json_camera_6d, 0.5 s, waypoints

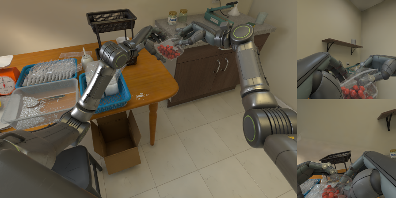R 123 -246 687, -84 35 42, -17 -90 41, 0, tips 22 49 147, 25 69 149, 4 64 150, -15 60 145, -33 62 130. L 67 -233 686, 78 15 61, -6 99 -16, 80, tips 18 11 147, 25 -87 150, 5 -88 150, -15 -85 145, -33 -93 130. Camera 621, 0 -71 -71
{"right": {"position": [0.123, -0.246, 0.687], "rotation": [-0.519, -0.271, -0.811, -0.171, -0.896, 0.409], "gripper": 0.000, "thumb": [0.022, 0.049, 0.147], "index": [0.025, 0.069, 0.149], "middle": [0.004, 0.064, 0.150], "ring": [-0.015, 0.060, 0.145], "little": [-0.033, 0.062, 0.130]}, "left": {"position": [0.067, -0.233, 0.686], "rotation": [0.629, -0.090, -0.772, -0.057, 0.985, -0.161], "gripper": 0.080, "thumb": [0.018, 0.011, 0.147], "index": [0.025, -0.087, 0.150], "middle": [0.005, -0.088, 0.150], "ring": [-0.015, -0.085, 0.145], "little": [-0.033, -0.093, 0.130]}}

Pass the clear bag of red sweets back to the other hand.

{"right": {"position": [0.123, -0.246, 0.687], "rotation": [-0.518, -0.273, -0.811, -0.167, -0.897, 0.409], "gripper": 0.000, "thumb": [0.021, 0.072, 0.137], "index": [0.024, 0.054, 0.143], "middle": [0.005, 0.055, 0.146], "ring": [-0.015, 0.059, 0.145], "little": [-0.033, 0.061, 0.130]}, "left": {"position": [0.067, -0.233, 0.686], "rotation": [0.628, -0.090, -0.773, -0.058, 0.985, -0.161], "gripper": 0.071, "thumb": [0.018, 0.010, 0.147], "index": [0.025, -0.078, 0.149], "middle": [0.005, -0.078, 0.149], "ring": [-0.015, -0.076, 0.145], "little": [-0.033, -0.086, 0.130]}}
